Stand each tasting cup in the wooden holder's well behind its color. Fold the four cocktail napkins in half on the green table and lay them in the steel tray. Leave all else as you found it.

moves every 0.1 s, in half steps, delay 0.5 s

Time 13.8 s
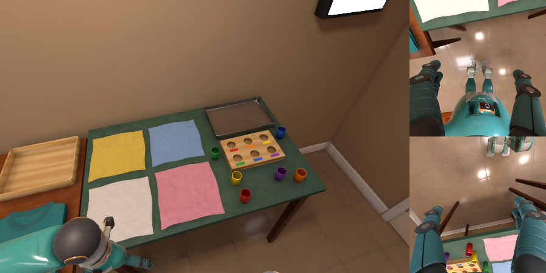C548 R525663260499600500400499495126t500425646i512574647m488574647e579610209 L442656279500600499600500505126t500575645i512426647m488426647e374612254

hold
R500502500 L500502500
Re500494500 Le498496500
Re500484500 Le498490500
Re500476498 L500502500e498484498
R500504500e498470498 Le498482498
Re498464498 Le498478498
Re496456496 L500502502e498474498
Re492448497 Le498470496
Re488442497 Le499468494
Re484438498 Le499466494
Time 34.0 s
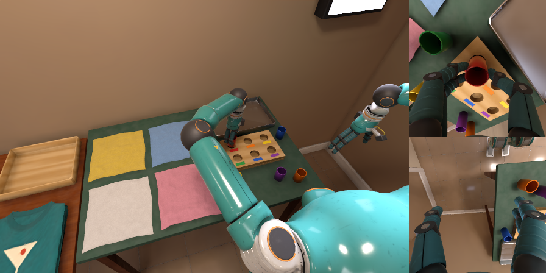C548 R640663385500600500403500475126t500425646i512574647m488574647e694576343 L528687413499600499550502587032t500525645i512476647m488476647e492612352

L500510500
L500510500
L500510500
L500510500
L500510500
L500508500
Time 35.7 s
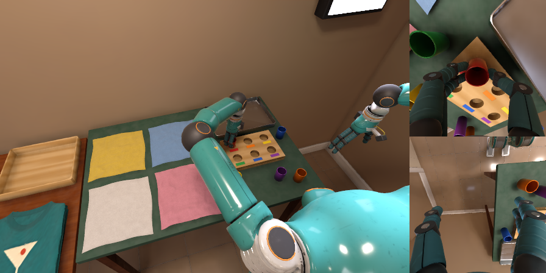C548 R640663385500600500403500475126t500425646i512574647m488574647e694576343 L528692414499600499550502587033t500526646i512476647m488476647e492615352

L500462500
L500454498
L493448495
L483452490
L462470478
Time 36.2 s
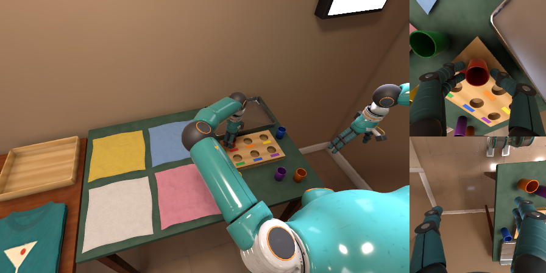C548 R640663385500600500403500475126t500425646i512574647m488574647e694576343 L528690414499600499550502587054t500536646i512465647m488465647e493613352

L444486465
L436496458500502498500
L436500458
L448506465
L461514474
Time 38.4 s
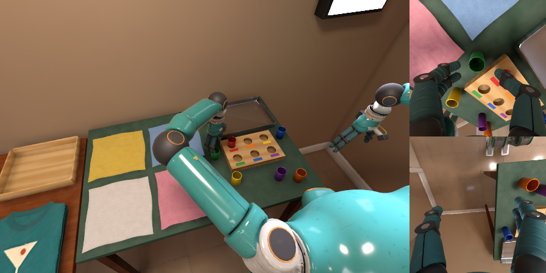C548 R641662386498600501403498477126t500425646i512574647m488574647e697577342 L509682401500600499550501586062t500540646i512461647m488461647e476607337

R509502505501502512500
R504504502499502514500 L500500500
R498508500497500514500
R490512499497496514500e527558513
R480514500495492515500
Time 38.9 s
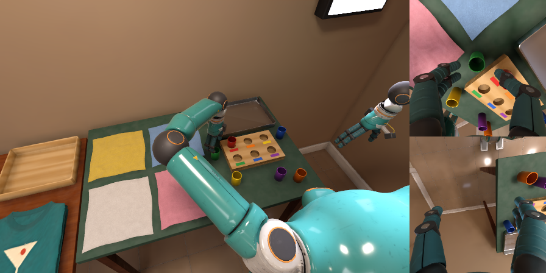C548 R645660387490599503402491482126t500425646i512574647m488574647e706584338 L509682401500600499550501586062t500540646i512461647m488461647e476606337

R470516497495490515500e515570535
R463518496495486513500e504558538
R453514492497482510500e493556549
R447514491497478508500e483556558
R443512489496476504500e476548565
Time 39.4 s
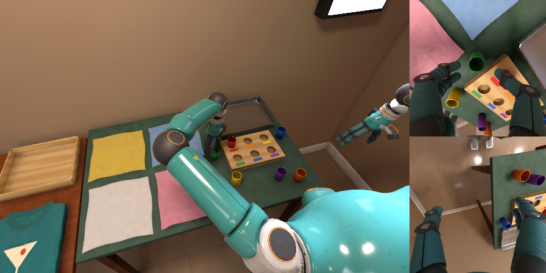C548 R645662387478597502404478482126t500425646i512574647m488574647e716599339 L509682401500600499550501586062t500540646i512461647m488461647e476606337

R436512486498474502500e463544570
R434506482500472500500e456532569
R436506478502470498500e448522567
R440506478504470496500e444512564
R441502476505470493500e440502560
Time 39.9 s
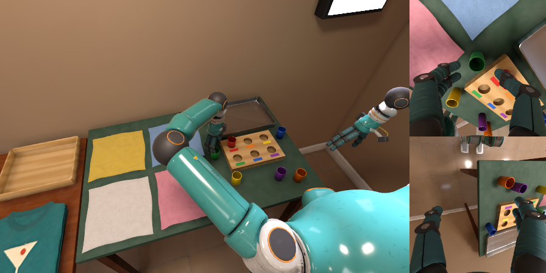C548 R634666386467594494411467469126t500425646i512574647m488574647e717616351 L509682401500600499550501586062t500540646i512461647m488461647e476606337

R448502477507470491500e437494554
R452500477509470489500e435486551
R458502478511472487500e434480545
R464500479511474487500e437478538
R470498483513478489500e440472528
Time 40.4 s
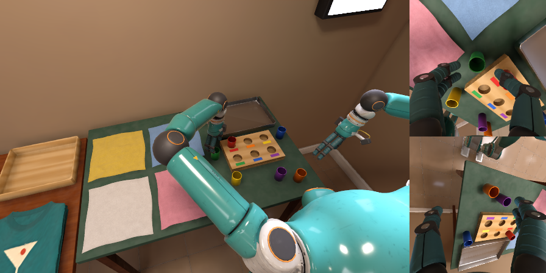C548 R616669381472595486422469446126t500425646i512574647m488574647e705624369 L509682401500600499550501586062t500540646i512461647m488461647e476607337

R474500484511480489500e446476523
R479498486511482489500e450474519
R485500489511484489500e453476515
R487500493509488491500e465482511
R491498495507490493500e473482507
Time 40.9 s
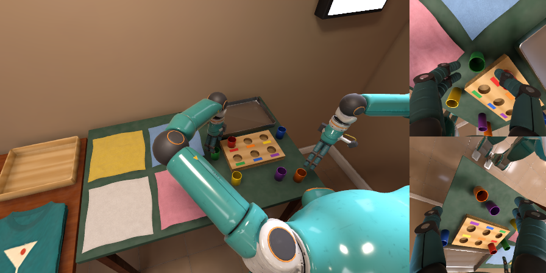C548 R604669375486598488436482425126t500425646i512574647m488574647e687620383 L509682401500600499550501586062t500540646i512461647m488461647e476606337

R495500494506494495500e480488504
R496498496504496498500
hold
hold
hold
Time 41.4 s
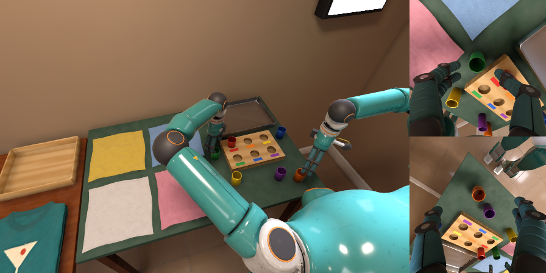C548 R599669372498600497448496415126t500425646i512574647m488574647e674614388 L509682401500600499550501586062t500540646i512461647m488461647e476607337

hold
L500508500
L502516498
L502524498
L500528500
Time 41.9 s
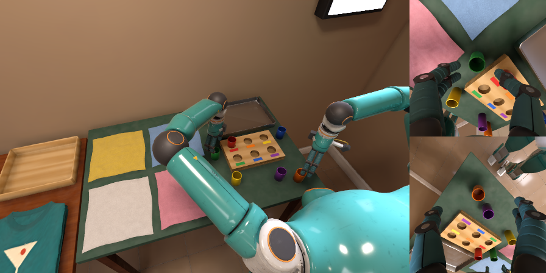C548 R598669372500600500451500413126t500425646i512574647m488574647e671612388 L509682401500600499550501586062t500540646i512461647m488461647e476607337

L500532500
L500532500
L500530500
L500528500
L500522500
L500514500
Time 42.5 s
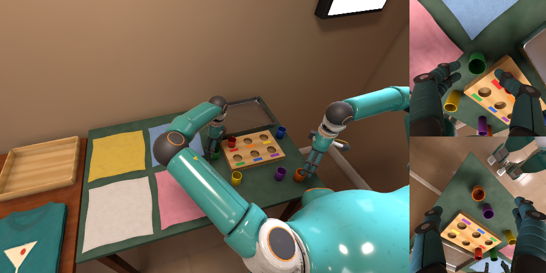C548 R598669372500600500451500413126t500425646i512574647m488574647e671612388 L509686401500600499550501586062t500540646i512461647m488461647e476609338

L500508500
hold
hold
hold
Lt500495500i500505500m500505500
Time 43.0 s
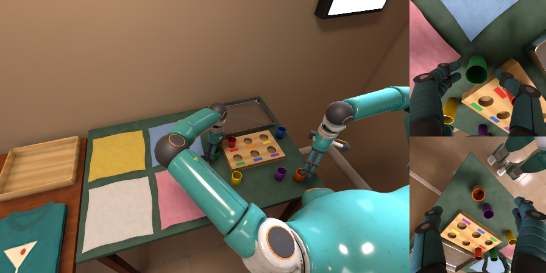C548 R598669372500600500451500413126t500425646i512574647m488574647e671612388 L509694401500600498550501586062t500540646i512461647m488461647e476613339

hold
Lt500495500i500505500m500505500
Lt500495500i500505500m500505500
Lt500495500i500505500m500505500
Lt500495500i500505500m500506500
Lt500494500i500506500m500506500
Lt500494500i500506500m500506500
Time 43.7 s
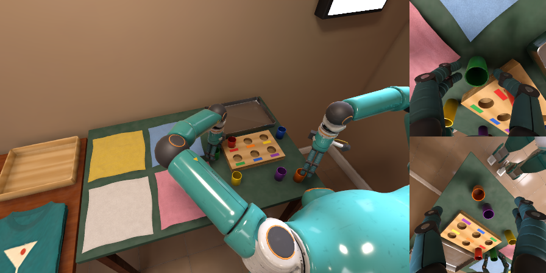C548 R598669372500600500451500413126t500425646i512574647m488574647e671612388 L509695401500600499550501586055t500536646i512464647m488464647e476613339

Lt500494500i500506500m500506500
Lt500494500i500506500m500506500
Lt500498499i500502499m500502499
Lt500495498i500503498m500504498
Lt500491497i500506498m500506498
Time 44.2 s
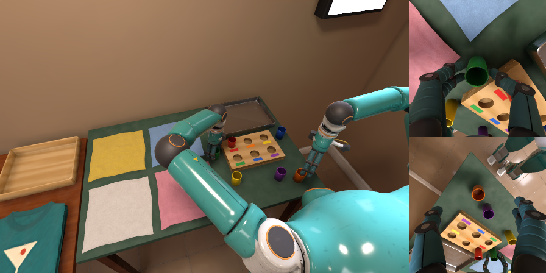C548 R598669372500600500451500413126t500425646i512574647m488574647e671612388 L509695401500600499550501586041t500529646i512471647m488472647e476613339

Lt500490497i500507498m500507498
hold
hold
L500490500
L500478500
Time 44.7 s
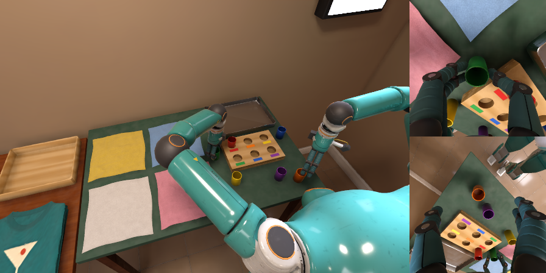C548 R598669372500600500451500413126t500425646i512574647m488574647e671612388 L509695401500600499550501586033t500525646i512475646m488476647e476613339

L500464500
L500454500
L506446499
L516446496e508468495
L535462493
L553482487
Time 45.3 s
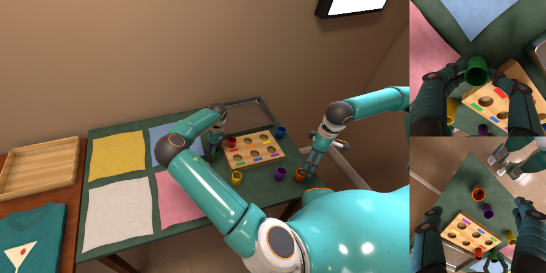C548 R598669372500600500451500413126t500425646i512574647m488574647e671612388 L509693401500600499550501586032t500525645i512475646m488476647e476612339

L561498484
L563498486
L563500484
L559500484
L547504487
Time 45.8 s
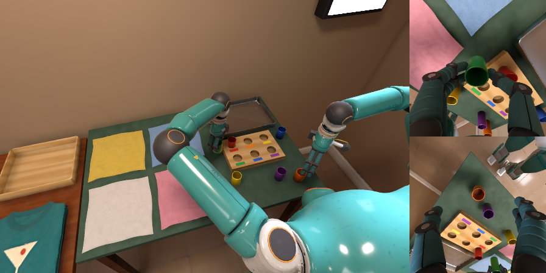C548 R598668372500600500451500413126t500425646i512574647m488574647e672612388 L513680400500600499550501586032t500525645i512475646m488476647e477605337

L535512491
L522520494
L508526497
L502524500
L500518500
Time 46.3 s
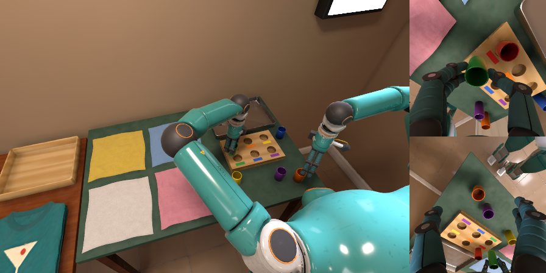C548 R598669372500600500451500413126t500425646i512574647m488574647e671612388 L529680395500600499550501586032t500525645i512475646m488476647e482604341

L500508500
hold
L500500500
hold
hold
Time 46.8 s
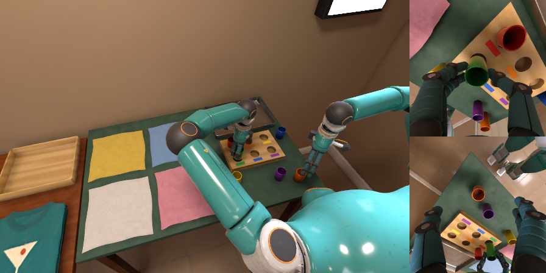C548 R598669372500600500451500413126t500425646i512574647m488574647e671612388 L534685394500600498550501586032t500525645i512475646m488476647e484606344

L500502502
L500504502
L500506502
L500504502
L500504502
L500504500
L500506500
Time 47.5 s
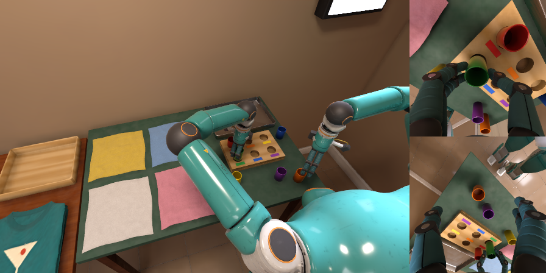C548 R598669372500600500451500413126t500425646i512574647m488574647e672612388 L534687394500600499550501586032t500525645i512475646m488476647e484606344

L500506500
L500508500
L500512500
L500512500e504498504
L500512500
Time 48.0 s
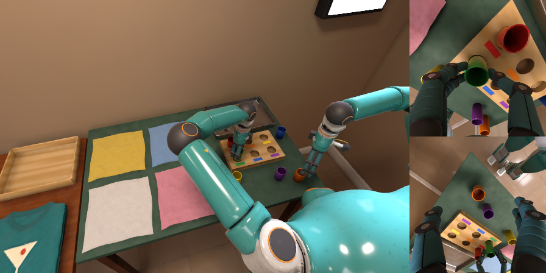C548 R598669372500600500451500413126t500425646i512574647m488574647e672612388 L534688394500600499550501586032t500525645i512475646m488476647e484607345

L500510500
L500510500
hold
hold
hold
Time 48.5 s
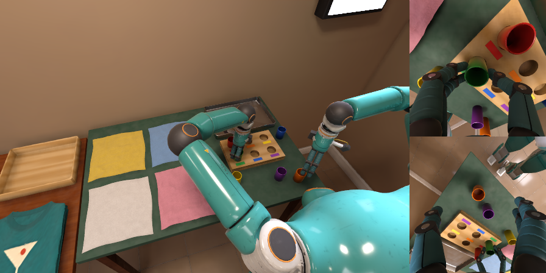C548 R598669372500600500451500413126t500425646i512574647m488574647e671612388 L534691394500600498550501586032t500525645i512475646m488476647e484608345

R500504500t500504500i500496500m500496500 Lt500493498i500505499m500505499
Rt500512500i500488500m500488500 Lt500498500i500502500m500502500
R500506500 Lt500501500i500499500m500499500
R500508500t500510499i500490499m500490499 Lt500502500i500498500m500498500
R500510500500500498500t500507500i500489500m500489500 Lt500503500i500497500m500497500
R500512500t500506500i500489500m500489500 L500500500t500504500i500496500m500496500
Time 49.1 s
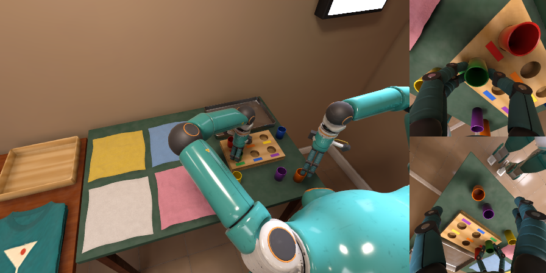C548 R598669372500600500451500413126t500425646i512574647m488574647e671612388 L534692394500600499550501586032t500525645i512475646m488476646e485609346

R498514500t500506500i500488500m500488500 L500492500t500512500i500488500m500489500
R500514500t500506500i500489500m500489500 L500480500t500512500m500489500
R500516500t500507500i500489500m500489500 L500466500
R500518500t500508500i500495500m500495500 L500456500
R498520500t500509500i500495500m500495500 L500452496
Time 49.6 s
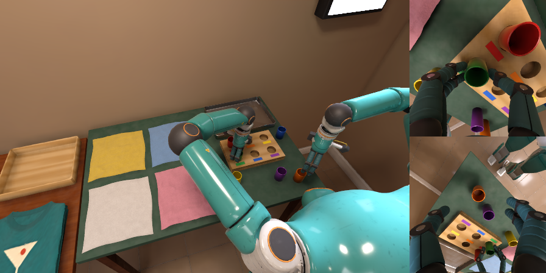C548 R598671372501600500451500413100t500440646i512558647m488558647e671613389 L534692394500600499550501586037t500527646i512473647m488473647e485609346

R498520500t500509500 L499454488
R498518500t500501500i500497500m500497500 L495466468m500499500
R500516500t500510499i500489499m500489499 L491482449
R500514500t500502500i500498500m500498500 L489494433
R500514500500498498500t500512498i500494499m500494499 L489496427
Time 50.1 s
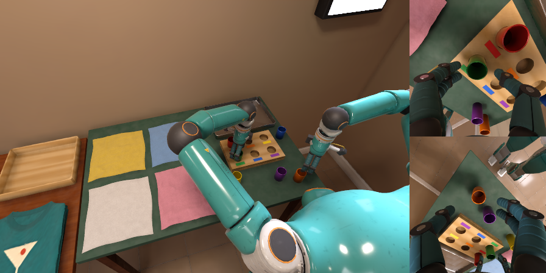C548 R598675372501600500451500413074t500450646i512542647m488542647e671615389 L534686394500600499550501586061t500540646i512462647m488462647e484606344

R500512500t500499500i500505500m500505500 L487498427e470486457
R500510500 L489502431500500500500e474484458
R500508500 L493508446e481492470
R500506500 L494516462e484504481
R498502502 L496516480
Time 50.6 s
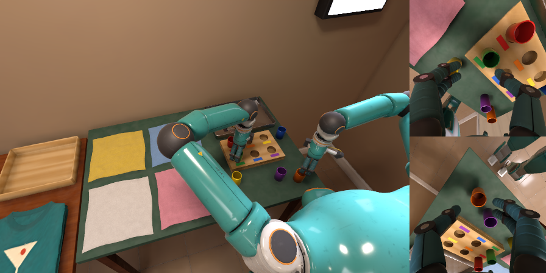C548 R598680372501600500451500413056t500461645i512534646m488534646e670618390 L532678384500600499550501586062t500540646i512462647m488461647e479601337

L497518494
R500502500
hold
L502500500
hold
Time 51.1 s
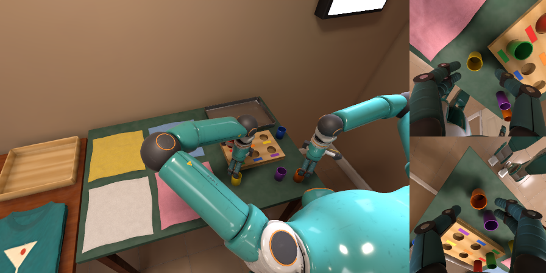C548 R598682372502600500452501412061t500460645i512538646m488538646e670620390 L530680368500600499550501586062t500540646i512462647m488461647e471599327

R500502500 L500502500
R498508500502500500500 L500508498
R498514500 L502516498
R500522500500502502500 L504524498
R500528500500502502500 L504528500
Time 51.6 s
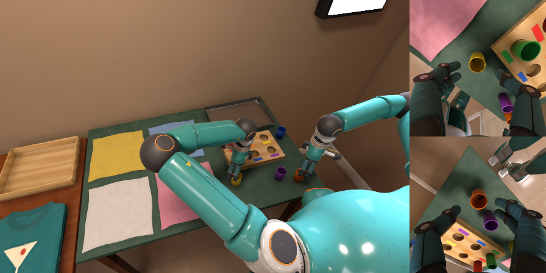C548 R598682372502600500452501412061t500460645i512539646m488539646e670620390 L529682367500600499550501586062t500540646i512462647m488461647e471600328

R500530500e496510500 L502530500
R500530500 L500530500
R500528500 L498530500
R500528500 L500530500
R500522500 L500522500
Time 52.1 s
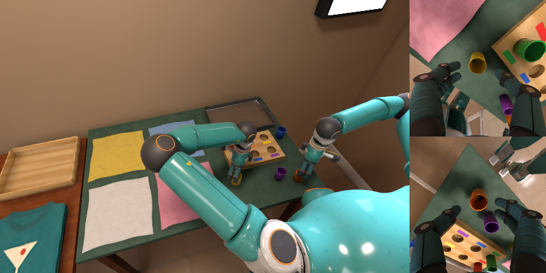C548 R597686372501600501451501413061t500460645i512539646m488539646e669623391 L530686367500600499550501586062t500540646i512462647m488461647e472602330

R500514500 L500514500
R500506500 L500508498
hold
L500500500
hold
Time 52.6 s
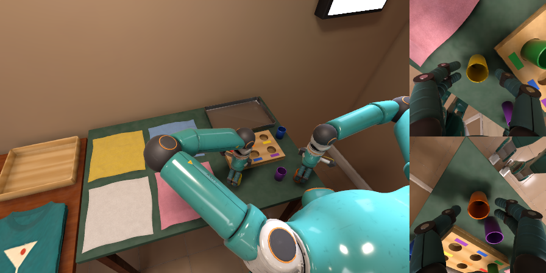C548 R597693372501600501451501413061t500460645i512539646m488539646e669626391 L530693367500600499550501586062t500540646i512462647m488461647e472605332

Rt500504500i500496500m500496500 Lt500496500i500504500m500504500
Rt500505500i500495500m500495500 L500498502t500495500i500505500m500505500
Rt500505500i500495500m500495500 L498498502t500495500i500505500m500505500
R498500500t500505500i500495500m500495500 Lt500495500i500505500m500505500
Rt500505500i500495500m500495500 Lt500495500i500505500m500505500
Rt500505500i500495500m500495500 L500500500t500495500i500505500m500505500
Rt500505500i500495500m500495500 Lt500495500i500505500m500505500
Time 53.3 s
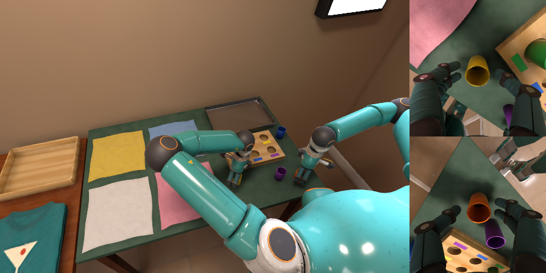C548 R597695372501600501451501413060t500461645i512538646m488538646e669627391 L530695367500600499550501586061t500539646i512462647m488462647e472606332

Rt500505500i500495500m500495500 Lt500494500i500505500m500505500
Rt500505500i500495500m500495500 Lt500494500i500505500m500505500
Rt500505500i500495500m500495500 Lt500494500i500505500m500505500
Rt500501500i500500501m500495500 Lt500499500i500505500m500506500
Rt500502500i500499500m500499500 Lt500497499i500502499m500502499
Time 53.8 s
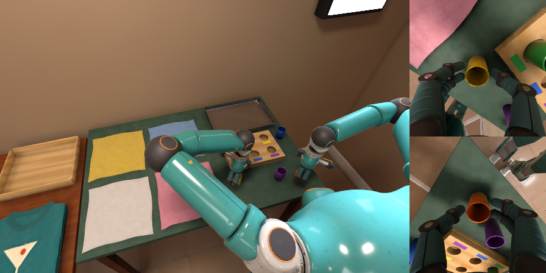C548 R597695372501600501451501413043t500469646i512530646m488530646e669627391 L530695367500600499550501586044t500531646i512470647m488470647e472606332

Rt500506498i500496499m500498499 Lt500494498i500503499m500503499
Rt500508498i500495499m500496499 Lt500490497i500505498m500505498
Rt500506498i500496499m500496499 Lt500490497i500507498m500506498
Ri500495499 Lt500490497m500507498
Rm500495499
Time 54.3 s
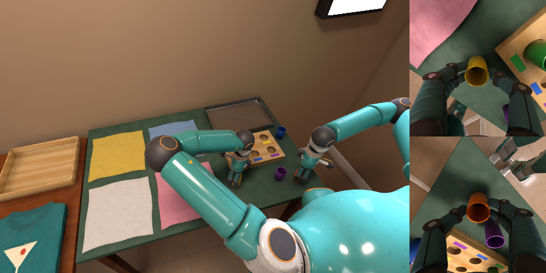C548 R597695372501600501451501413035t500473646i512526647m488524647e669627391 L530695367500600499550501586034t500526646i512475647m488476647e472606332

Rt500506498 L500498500
L500490500
L500478500
Ri500495498 L500464500
Rt500507498 L500450502
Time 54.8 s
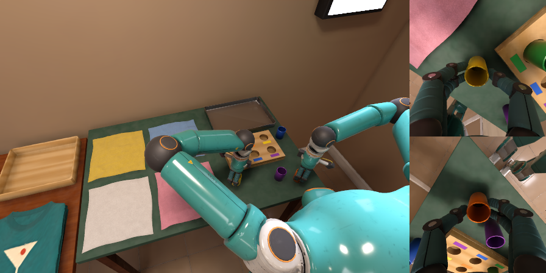C548 R597695372501600501451501413033t500475645i512525647m488525647e669627391 L530695367500600499550501586032t500524645i512475646m488476647e472606332

Rm500494498 L502440502e505466485
Ri500494499 L502436502
L507436509
L514444519
L528466539
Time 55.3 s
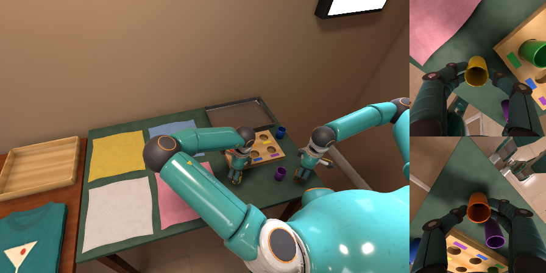C548 R597695372501600501451501413033t500475645i512525647m488525647e669627391 L530689367500600499550501586032t500524645i512475646m488476647e472604331

Rt500508498 L542486560
L549498572
L549500574
L549502574
L549502572e565506554
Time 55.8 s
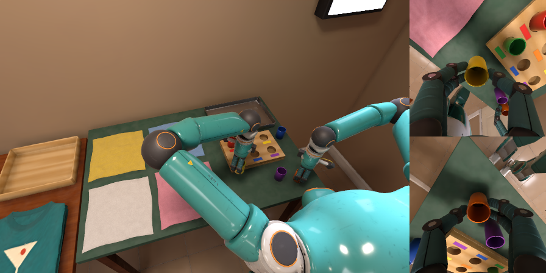C548 R597695372501600501451501413032t500475645i512525647m488524646e669627391 L532673370500600499550501586032t500524645i512475646m488476647e473597328

L551502571
L549500574
L549500574500498500500
L549502572
L549502572
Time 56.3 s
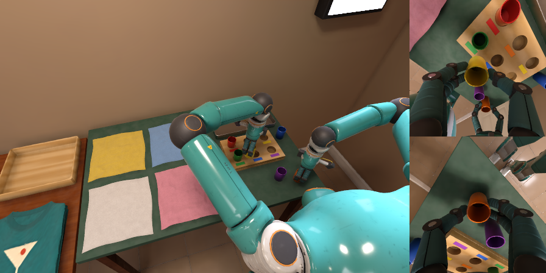C548 R597695372501600501451502413032t500475645i512525647m488524646e669627391 L547673391500600498550502586032t500524645i512475646m488476647e491598346

L549500570
L547500566
L540504558
L528514543
L519524530
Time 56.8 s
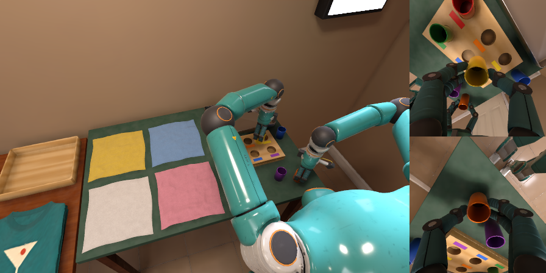C548 R597695372501600501451501413032t500475645i512525647m488524646e669627391 L559673409500600498550502587032t500524645i512475646m488476647e506603356

L508532517
L503538508
L500538502
L500538500
L500530498
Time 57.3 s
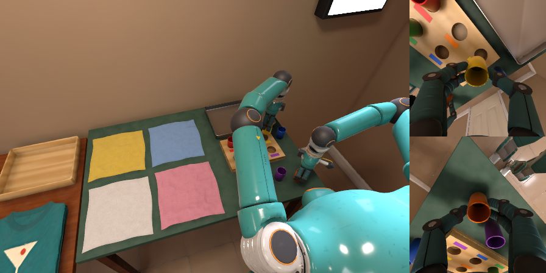C548 R597695372501600501451501413032t500475645i512525647m488524646e669627391 L570675423500600498550502587032t500524645i512475646m488476647e528611362

L500520500
L500508500
L500502500
hold
hold
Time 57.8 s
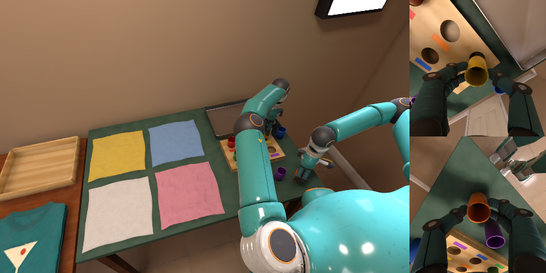C548 R597695372501600501451501413032t500475645i512525647m488524646e669627391 L571686425500600498550501587032t500524645i512475646m488476647e531618364

L498500500
L496502502
L494502503
L496502502
hold
L500500500
